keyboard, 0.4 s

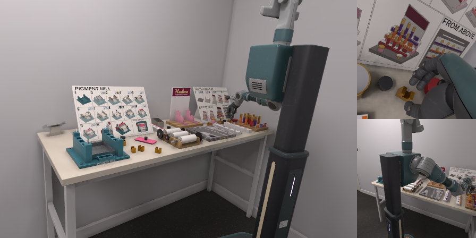R 459 363 1722, 1 100 -1, -20 1 98, 26, tips 15 26 124, 24 67 125, 6 67 125, -10 40 66, -21 39 60. Base. Camera 1213, 2 24 97, 100 -9 0

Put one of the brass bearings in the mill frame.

> a1 f10 w5 e1
